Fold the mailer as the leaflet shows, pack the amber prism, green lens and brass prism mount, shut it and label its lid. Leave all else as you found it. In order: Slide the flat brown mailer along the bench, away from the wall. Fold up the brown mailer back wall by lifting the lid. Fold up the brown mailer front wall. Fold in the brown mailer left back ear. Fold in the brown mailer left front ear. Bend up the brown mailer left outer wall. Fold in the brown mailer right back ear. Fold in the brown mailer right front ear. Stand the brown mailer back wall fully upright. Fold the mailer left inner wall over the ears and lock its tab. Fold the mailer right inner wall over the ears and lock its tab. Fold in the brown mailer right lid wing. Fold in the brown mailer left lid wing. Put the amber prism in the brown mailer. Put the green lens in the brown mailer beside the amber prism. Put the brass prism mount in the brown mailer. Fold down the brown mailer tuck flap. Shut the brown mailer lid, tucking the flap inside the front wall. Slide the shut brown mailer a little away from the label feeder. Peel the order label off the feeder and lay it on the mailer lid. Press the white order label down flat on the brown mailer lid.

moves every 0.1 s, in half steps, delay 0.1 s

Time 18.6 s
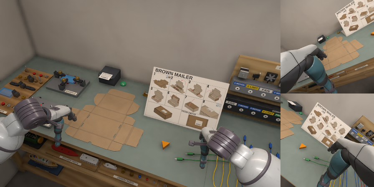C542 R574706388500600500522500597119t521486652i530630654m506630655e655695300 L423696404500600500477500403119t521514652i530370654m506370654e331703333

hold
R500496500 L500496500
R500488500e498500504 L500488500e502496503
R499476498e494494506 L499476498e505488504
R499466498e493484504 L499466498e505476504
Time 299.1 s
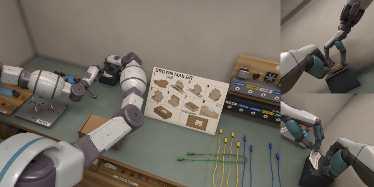C542 R456723557477589539424459550033t522532653i530585654m506585654e491689415 L441723542529556578481583448000t521447652i530436654m506442651e315669472

R501516502 L498464492e488472502
R503492501 L494460485e482474501
R505464497t504482501 L493464479e479478500
R506432494t502487500 L497474486
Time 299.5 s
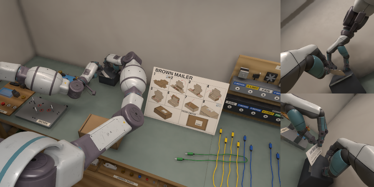C542 R455721557477589538424459550047t525518655i530585654m506585654e492688415 L439715540529556578481583447000t521448652i529436654m506441652e311663472

R503416494t497509499e528466496 L499490494
R500444496t496517499
R499484498t496516499
Rt498510499
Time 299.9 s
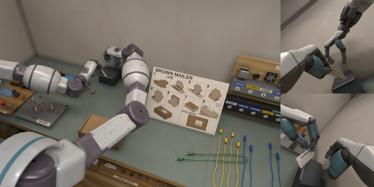C542 R456708556477589539424458550041t523524654i530585654m506585654e496683414 L439712538529556578481583448000t521448652i529436654m506441652e311663472

hold
hold
hold
L500502496
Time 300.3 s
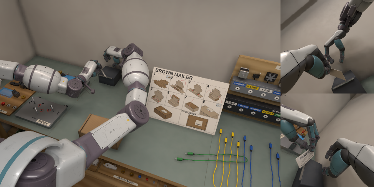C542 R456708556476589539424458550035t521530653i530585654m506585654e496683415 L439712539529556578481583447000t521448652i529436654m506441652e311663473

L499500494
L499500494
R500504500
hold
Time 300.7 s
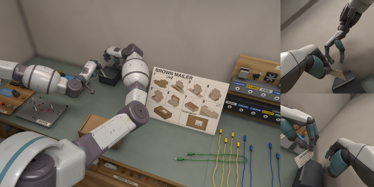C542 R456708556476589539424458550034t521530653i530585654m506585654e496683415 L439712538529556578481583447000t521448652i529436654m506441652e310663472

hold
R499500494501502502500 L502500499499500498500
R496488470498506513500 L504490495499494487500
R498474444496508525500t500505499i500497500m500499500 L509478488498486473500e520524498
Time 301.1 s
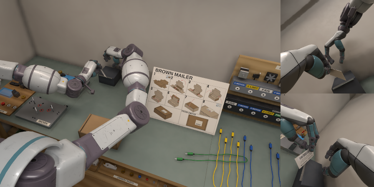C542 R455707554474588539427456552034t521530653i530585654m506585654e498685412 L439711537530555578485583447000t521448652i529436654m506441652e310664472

R500466428496508530500t500501500i500499500 L513472483497482467500t503480492i500518492m500504498e527530498
R499464429496508530500t500502500i500499500 L516468484498482464500t504477490i500520491m500505497e531530498
R497482455498506520500t501508498i500495499m500497499 L513472486498482464500t504475489i498521490m500506497e534534499
R498494485t500501500i500499500m500499500 L512470489499482466500t505474488i497521490m501507497e536532498
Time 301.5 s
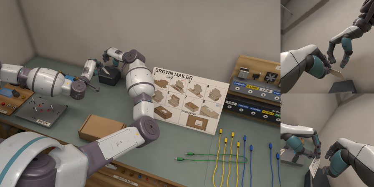C542 R455700540461583539439445557029t522534653i530583654m506584654e508693399 L442704534533549581513582445000t519447651i527436654m506441652e316670472

Rt500505499i500497500m500498500 L512474489499482466500e539532496
Rt499496501i500502501m500501501 L512472489499482466500i500523489e541530495
L514472485499482466500e544530496
Ri500502500 L513474486498482469500e541528495
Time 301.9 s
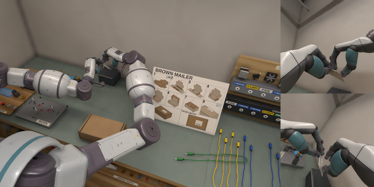C542 R454700541460583539440444557028t521535653i530582655m506583655e508693399 L445697532534542584539575447000t521447652i531437654m507441653e324676471

L508484491500488479500
Lt505476489i497520490m500506496
L500504500t504482493i497516493m500504498
Rt500499500 Lt504483493
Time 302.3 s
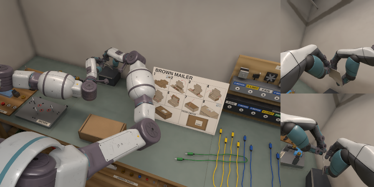C542 R455700540460583539440444557029t521533653i530583654m506583655e508693399 L446695531533539586549571449000t521447652i531437654m506441652e328679471

Li498516493
R500500500
L500498500
R499498503 L501498502
